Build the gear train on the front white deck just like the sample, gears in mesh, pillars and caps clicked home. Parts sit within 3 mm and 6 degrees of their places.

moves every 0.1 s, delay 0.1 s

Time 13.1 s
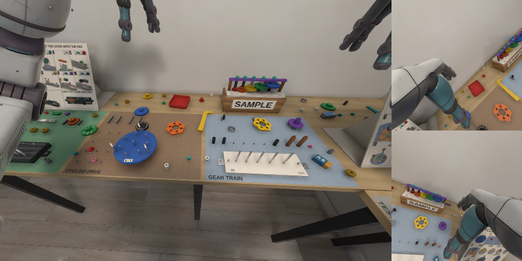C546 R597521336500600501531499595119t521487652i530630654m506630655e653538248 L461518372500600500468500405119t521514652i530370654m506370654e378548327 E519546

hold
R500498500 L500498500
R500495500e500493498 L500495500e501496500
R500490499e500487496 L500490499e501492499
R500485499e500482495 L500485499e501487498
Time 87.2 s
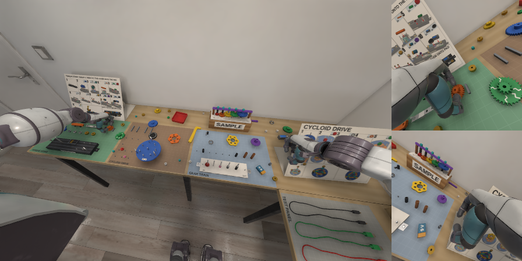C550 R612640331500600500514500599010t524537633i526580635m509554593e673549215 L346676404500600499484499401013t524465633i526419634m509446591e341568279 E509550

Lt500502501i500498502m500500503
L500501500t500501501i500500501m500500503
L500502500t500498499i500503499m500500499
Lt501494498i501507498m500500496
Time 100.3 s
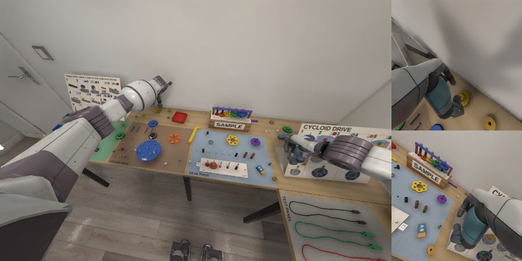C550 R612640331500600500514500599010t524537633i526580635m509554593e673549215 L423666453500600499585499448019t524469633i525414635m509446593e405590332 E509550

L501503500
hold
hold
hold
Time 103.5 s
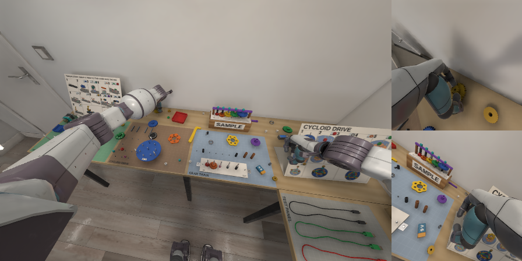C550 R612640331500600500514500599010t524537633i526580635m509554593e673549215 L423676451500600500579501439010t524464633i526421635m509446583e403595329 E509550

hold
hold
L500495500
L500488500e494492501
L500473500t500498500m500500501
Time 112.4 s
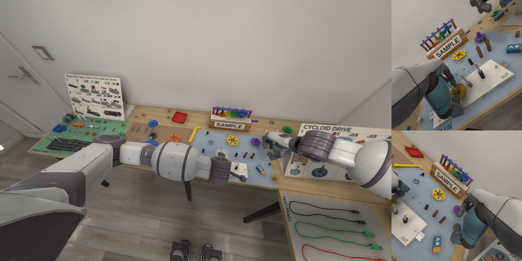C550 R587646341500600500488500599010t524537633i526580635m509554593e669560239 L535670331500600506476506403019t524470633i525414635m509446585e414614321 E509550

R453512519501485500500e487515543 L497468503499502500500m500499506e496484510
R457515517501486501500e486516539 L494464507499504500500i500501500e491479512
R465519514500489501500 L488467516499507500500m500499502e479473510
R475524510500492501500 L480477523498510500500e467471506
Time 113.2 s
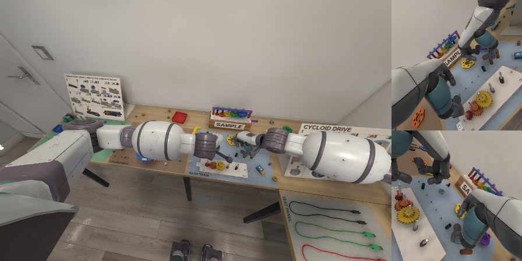C550 R563660351500600499462501593010t524537633i526580635m509554593e661570260 L522652346500600503454502411019t524470633i525415635m509446593e392592324 E509550

L474511530498513500500e468479490
L481517523498510499500e479489492
L488521514499506499500e489498494
L494521507500503500500
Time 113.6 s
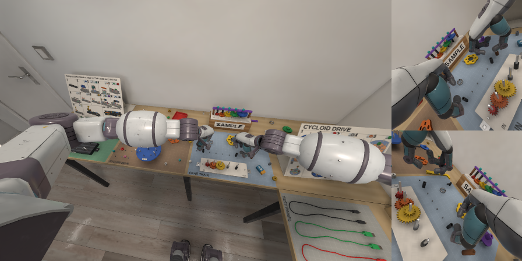C550 R563662351500600500462500593010t524537633i526580635m509554593e661571261 L513657357500600500440500420019t524470633i525415635m509446593e382587321 E509550

L498514502
L500507501
hold
L500501500
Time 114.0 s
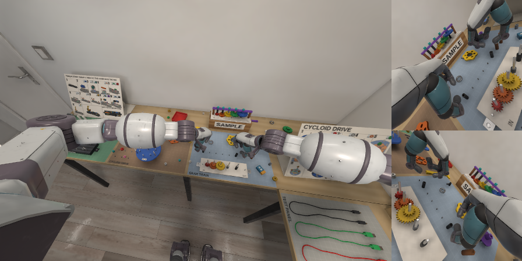C550 R563661351500600500463500593010t524537633i526580635m509554593e661570260 L512662358500600500438500421019t524470633i525415635m509446593e382588320 E509550

hold
hold
L500502500t500498500i500502500
L501506500t500495500i500505500
L501516499499500500500
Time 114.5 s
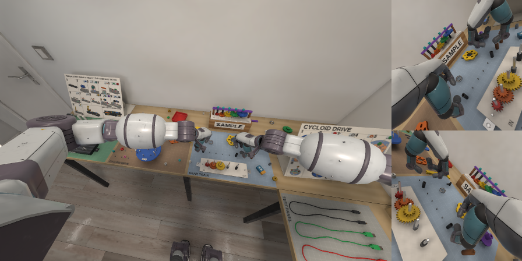C550 R563662351500600500463500593010t524537633i526580635m509554593e661570260 L512662358500600501438500421018t524469633i525416635m509446593e382589320 E509550

L502524498t500496500i500503500
L501531498
L501531499i500501500e505514495
L500525500t500502499i500502499e503510496
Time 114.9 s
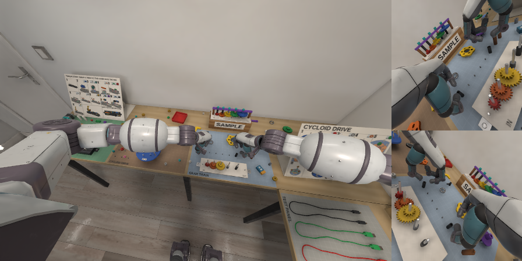C550 R563662351500600500463500593010t524537633i526580635m509554593e661570260 L512672358500600499439499421011t524464633i526420635m509446593e384594318 E509550

L500517500t501500499i501504499m500500497e502507497
L500510500t500499500i500500501m499500500e501504498
L500505500t500499500i500501500
Lt500499500i499497501m500500502
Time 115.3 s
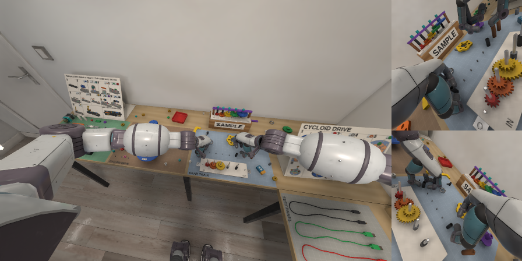C550 R563662351500600500463500593010t524537633i526580635m509554593e661570261 L513679358500600500438500421009t524464633i527423634m508446592e385596318 E509550

hold
Lt500499501i499496502
hold
Lt500499501i500499502
L500501501t500496501i500503502
L500500501t500495500
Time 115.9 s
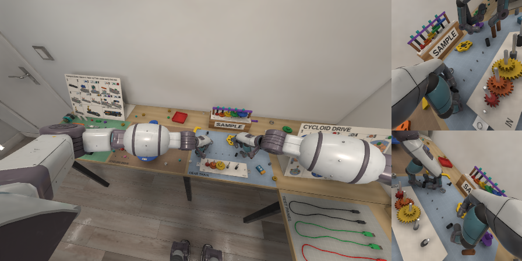C550 R563662351500600500463500593010t524537633i526580635m509554593e661571261 L513678358500600500438500421008t524463633i526422634m509446593e385596318 E509550

Li500504501
L499501500t500501499i500505500
Li500505500
Li500504501
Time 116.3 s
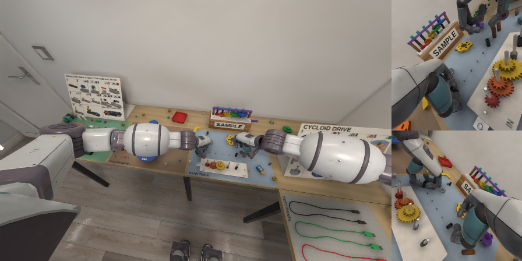C550 R563662351500600500463500593010t524537633i526580635m509554593e661571261 L513678358500600500438500421004t524461633i527428635m509446593e385596318 E509550

Li500504500
Li500504500
Lt500499500i500502500
Lt500496499m500500499
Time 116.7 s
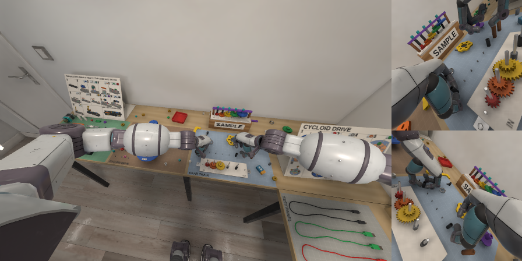C550 R563662351500600500463500593010t524537633i526580635m509554593e660570260 L513678358500600500439500421003t524462633i527432635m509446593e385596318 E509550

Lt501494499i501502499m500501496
L500500500
L500496500t501495499i501503499m500500496
L500488500m500500496
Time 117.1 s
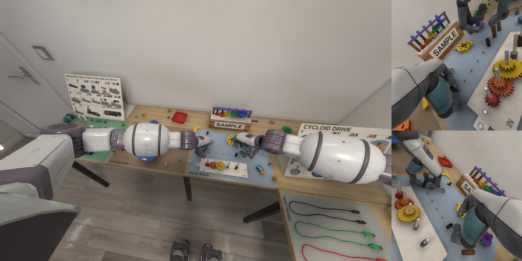C550 R563662351500600500463500593010t524537633i526580635m509554593e661571261 L513678358500600500439500421000t524460633i528431635m509447589e385596318 E509550

L500473501i500504498m500500496
L500461500m500500496e494481506
L500461500e495480507
L500469500m500500496e496484506
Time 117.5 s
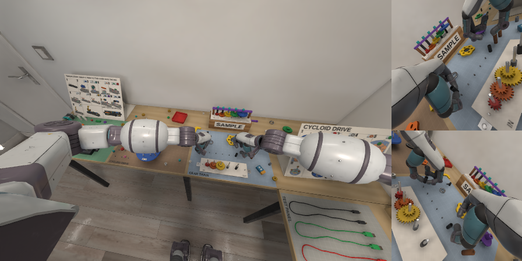C550 R563662351500600500463500593010t524537633i526580635m509554593e661570261 L513666358500600500438500421000t524459633i527431635m509446584e383590320 E509550

L500484500e498492504
hold
Lm500499498
hold
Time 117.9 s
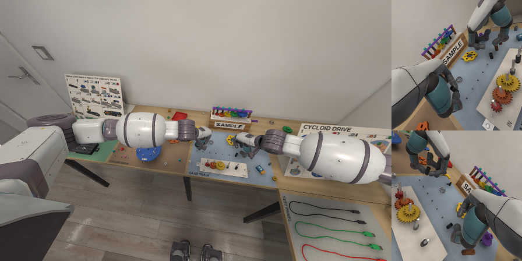C550 R563662351500600500463500593010t524537633i526580635m509554593e660570260 L512660358500600500438500421000t524459633i527431635m509446581e383587321 E509550

Lt501495498i501505498m500498499
L500498500t501493497i501506497
L500496499500499500500m500499499
L500491497500498499500i501507497
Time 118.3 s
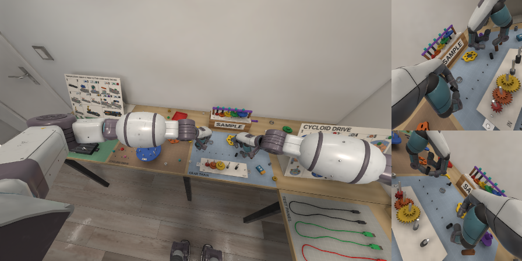C550 R563662351500600500463500593010t524537633i526580635m509554593e661570260 L513659358500600500439500421001t524459633i527432635m509444579e383587321 E509550

L501488494500496499500
L502487488501493500500
L504488482501489500500
L505493476502486499500
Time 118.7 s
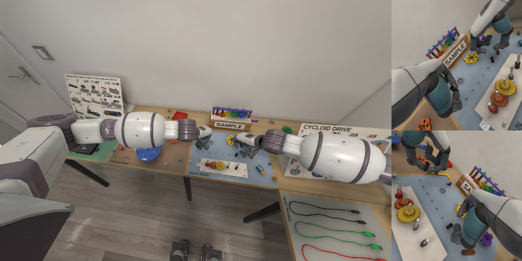C550 R563662351500600500463500593010t524537633i526580635m509554593e661570260 L513655354501600500447501415001t524459633i527432636m509444579e383589321 E509550

L505497473502484499500e514519499
L505500470502482500500e518522500
L506500470502482500500e523525500
L506502473503483500500e523526498
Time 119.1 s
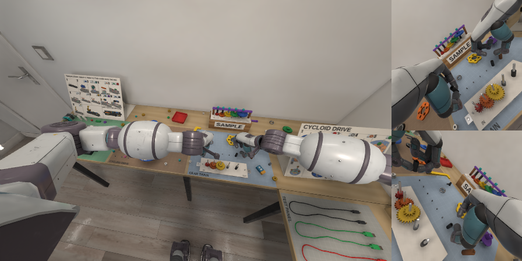C550 R563662351500600500463500593010t524537633i526580635m509554593e661570260 L515653343502600503468504405001t524459633i527432636m509444579e389597320 E509550

L505506476502486500500e522524498
L504507483502490501500
L502508489501493501500
L501506494
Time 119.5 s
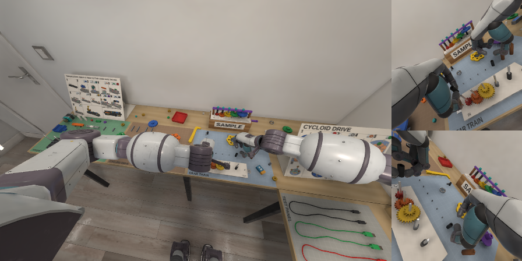C550 R563662351500600500463500593010t524537633i526580635m509554593e660570260 L517656335502600506484506402001t524459633i527432636m509444579e396605319 E509550

R500500500 L500504497
hold
hold
hold
L501503500501500501500
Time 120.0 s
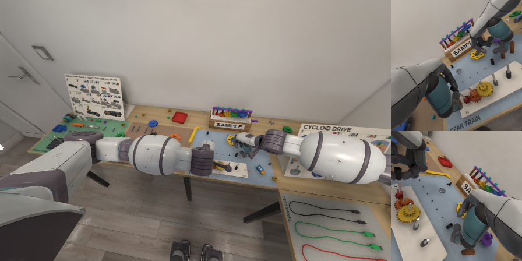C550 R563662351500600500463500593010t524537633i526580635m509554593e661570260 L517657334501600506485506401001t524459633i527432636m509444579e396606318 E509550

L501505501
L501507501501500501500
L500507501
L500507499
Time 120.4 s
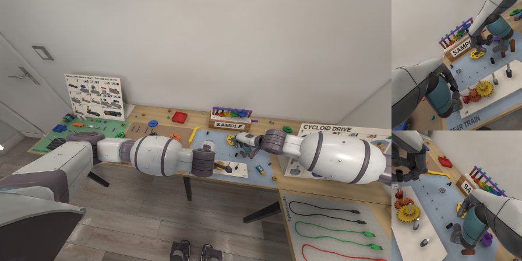C550 R563662351500600500463500593010t524537633i526580635m509554593e660570260 L517659335500600508484507401001t524459633i527432636m509444579e397608318 E509550

L500506499
L500504500
hold
hold
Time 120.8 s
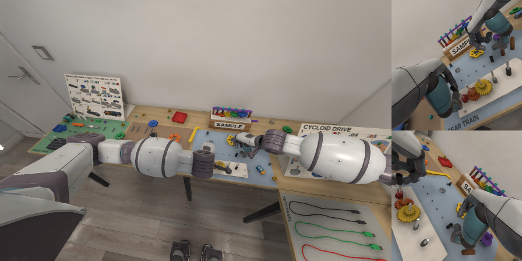C550 R563662351500600500463500593010t524537633i526580635m509554593e661570260 L517661335500600507484507401001t524459633i527432636m509444579e397608317 E509550

hold
L500504500
L500509500
L500516500e500504497
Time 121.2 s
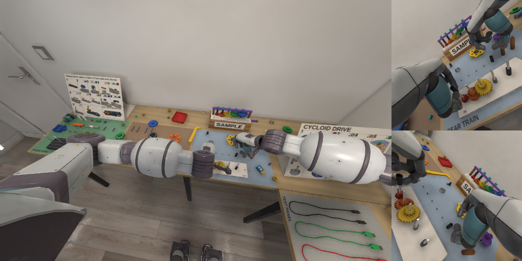C550 R563662351500600500463500593010t524537633i526580635m509554593e661570260 L517663335500600507485507401001t524459633i527432636m509444579e397609317 E509550

L500519500e500504496
L500518500e500505496
L500515500e499504496
L500511500e500503497
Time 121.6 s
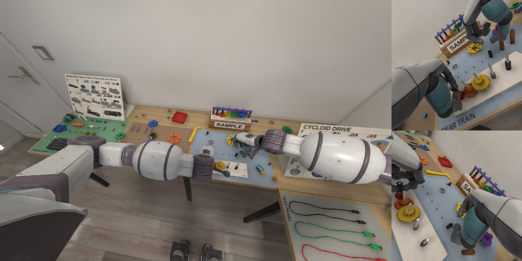C550 R563662351500600500463500593010t524537633i526580635m509554593e661571260 L517670335500600507485507401001t524459633i527432636m509444579e397611315 E509550

L500506500e500502498
Le500501499
hold
hold
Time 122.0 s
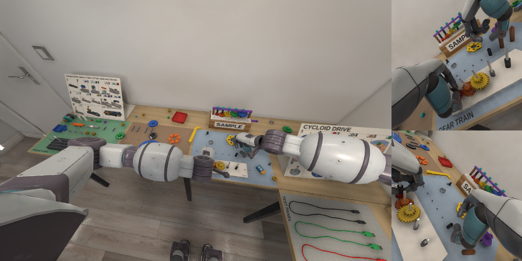C550 R563662351500600500463500593010t524537633i526580635m509554593e661571261 L517671335500600508485508401001t524459633i527432635m509444579e397611315 E509550

R500503501
R500507501
R500515501
R499524502
R499530502
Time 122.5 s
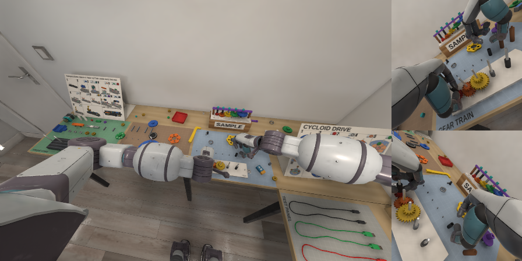C550 R563666352500600499463501593010t524537633i526580635m509554593e659574262 L517671335500600508485508401001t524459633i527432635m509444579e397611315 E509550

R500531502
R500525500
R500518500501500501500
R500509500
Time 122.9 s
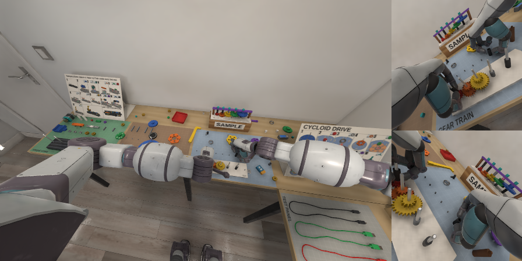C550 R563677352500600499462501593010t524537633i526580635m509554593e657579262 L517671335500600508485507401001t524459633i527432635m509444579e397611315 E509550

R500505500
Ri500501501
hold
Rt501501500i500500501
Rt501503499i500498500m500500496
hold
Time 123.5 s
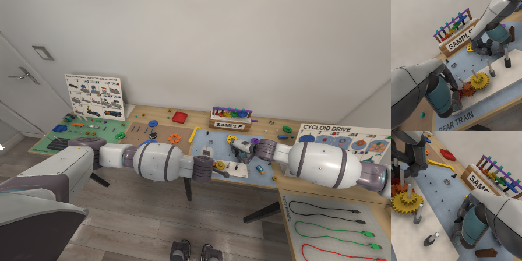C550 R563678353499600500463499593009t524538632i526579634m509554592e657580262 L517671335500600508485508401001t524459633i527432635m509444579e397611315 E509550

R500502499i500498500m500500496
R500499499m500500496
Rt500501500i500499501m500500496
Rt500502500i500499500m500500496
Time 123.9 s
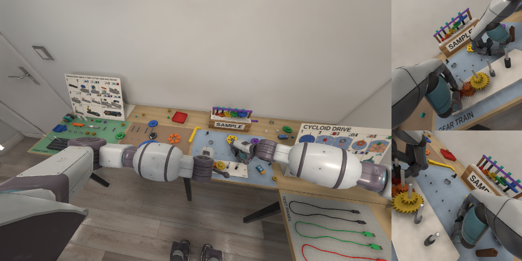C550 R563678352499600500463500593006t525540632i527577634m509555586e657580262 L517671335500600508485507401001t524459633i527432635m509444579e397611315 E509550

Rt500502500i500498500m500500496
Rt500502500m500500496
Rt500502500i500498500m500500496
Rt500502500m500501497
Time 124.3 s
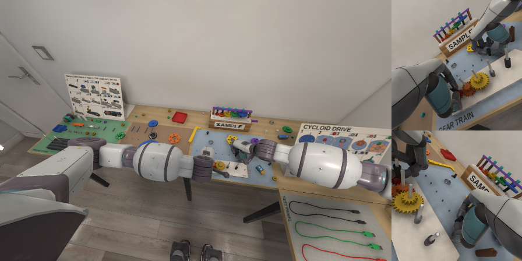C550 R563678352499600500462500593004t524541632i527575634m509555581e657580262 L517671335500600508485508401001t524459633i527432635m509444579e397611315 E509550

Rt500503499i500498500
Rt500503499
hold
R500500501t500503500i500499500
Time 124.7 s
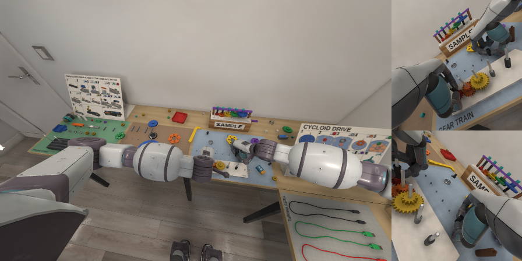C550 R563678352499600500462499593002t524542632i527573634m509556579e657580262 L517671335500600508485508401001t524459633i527432635m509444579e397611315 E509550

R500496501i500499500e501494503
R500488501i500499500
R500473501t500504499i500498500
R500461500
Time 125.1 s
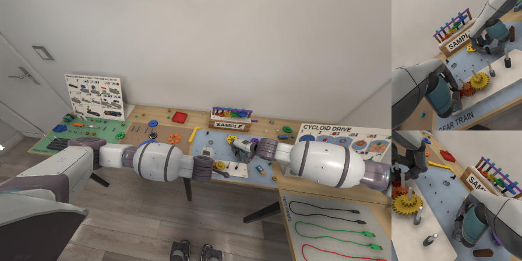C550 R563673352499600500462499593001t524543633i527573634m509556579e658576262 L517671335500600508485508401001t524459633i527432635m509444579e397611315 E509550

R500461500
R500470499i501497499
R500484500t501503499
hold
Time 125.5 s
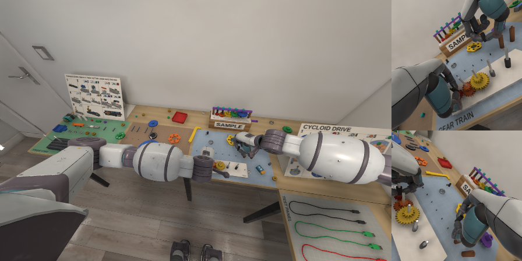C550 R563660352499600501462499593000t524544633i527573635m509556579e661571260 L517671335500600508485508401001t524459633i527432635m509444579e397611315 E509550

Ri500497499
hold
Rt500504499i500496499 Lt501495499i501505498
Rt501506498i501495498 L500501500t500498499i500502499
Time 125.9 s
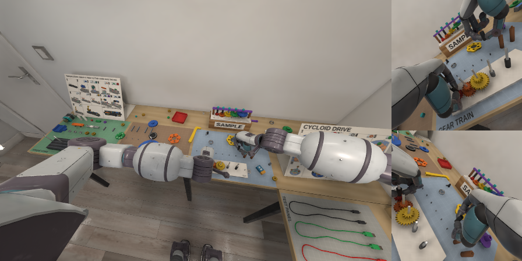C550 R563660352499600500462500593000t524544633i527572635m509556579e661571260 L517671335500600508485508401001t524459633i527432635m509444579e397611315 E509550

L500500500t500501500i500499500
Ri501494497m500500499
Lt500501500i500499500
Lt500501500
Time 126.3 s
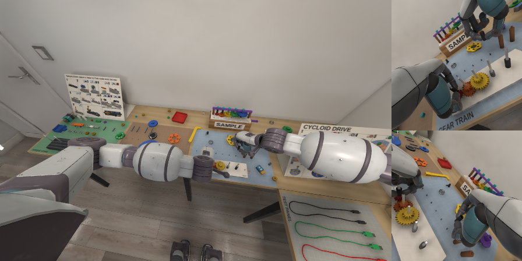C550 R563660352499600500462500593000t524544633i527572634m509556579e661571260 L517671335500600508485507401003t524461633i527430636m509444579e397611315 E509550

Ri501495498 Lt500503500i499497500
L500498500t501508502i499491499m500501504
L500495500t501506500i499490499m500500507
L500486500t500502500i499493500m500500507
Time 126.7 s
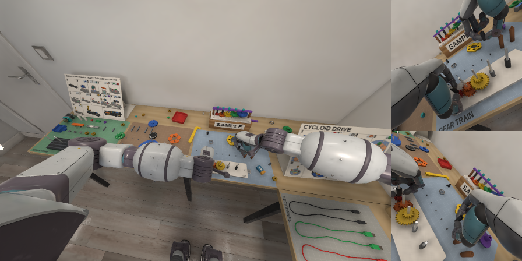C550 R563660352499600500462500593000t524544633i527572635m509556579e661571260 L517670335500600508485508401013t524467634i526422635m509445583e397611315 E509550

R500500500 L499477500t500498499m500500507e499492506
R500498500 L496467501t500497500m500501506e496486509
R499496500 L490462504t500497500m500501506e491482508
R495492498500502500500 L481464508499499500500e481478504
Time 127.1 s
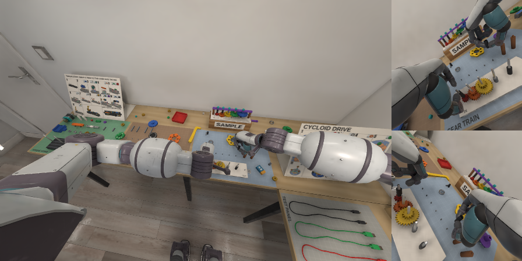C550 R563659352499600500462500593000t524544633i527572635m509556579e661570260 L515658335500600508484508402011t524464633i526420635m509445591e395606318 E509550

R490489495500504500500 L471470511498499500500i500501500e470475499
R481488490501508500500 L460478514e459472491
R472490486501511500500e492512511 L453483517497500500500e452469485
R464493482502515500500e486520518 L449486519497500500500e450467479
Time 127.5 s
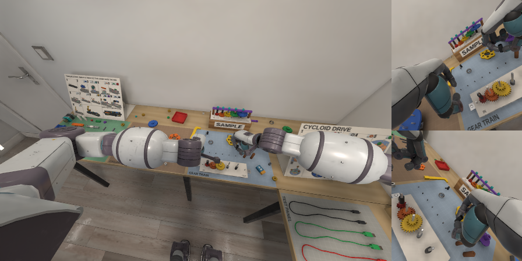C550 R556655348499600501472499596000t524544633i527572635m509556579e659573262 L500648341500600505485505401009t524463633i526421635m509446593e380595315 E509550

R460496480502517499500e480527523 L449487519497500500500e451466476
R457500478502518499500e473534528 L450488519497499500500e455467474
R457501479502518499500e468537531 L454487518497499500500e461468474
R460503480502517499500e465537530 L462490514e469473478
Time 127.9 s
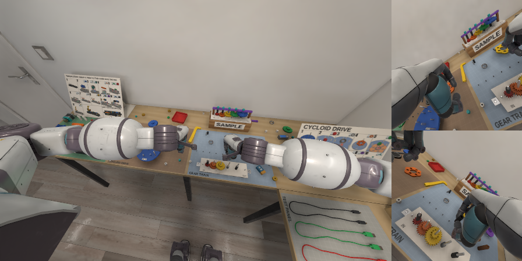C550 R540654340499600504496496600000t524544633i527572635m509556579e650585272 L480642348500600501486501401009t524463633i526421635m509446593e361581304 E509550

R465505482502515499500e465535527 L471493511
R474507487501511499500 L482496507499500500500
R483507492501507499500 L491498504
R491506496
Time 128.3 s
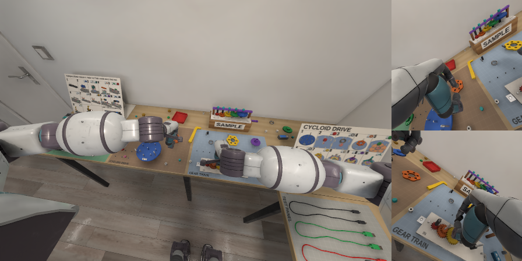C550 R529656335500600506513494599000t524544633i527572635m509556579e639596280 L472640351500600500486500401009t524463633i526421635m509446593e355575299 E509550

R497504498500501499500
hold
hold
hold
R499503498501500502500
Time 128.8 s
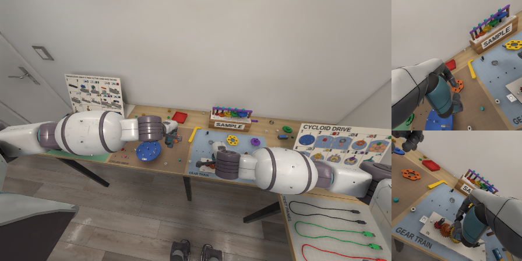C550 R528657334501600506514493599000t524544633i527572635m509556579e637598281 L472640351500600500486500401009t524463633i526421635m509446593e355575299 E509550

R499505498501500503500
R500505498501500503500
R501503499
R500503499
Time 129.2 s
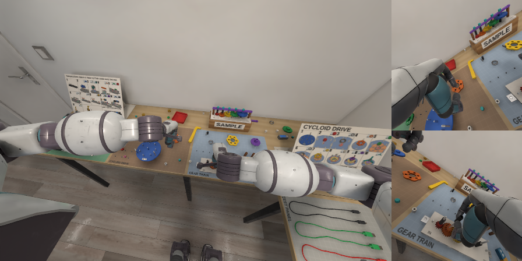C550 R527658334498600508514493599000t524544633i527572635m509556579e638599278 L472640351500600500486500401009t524463633i526421635m509446593e355575299 E509550

R500505500
R500506500
R500506500
R500504500
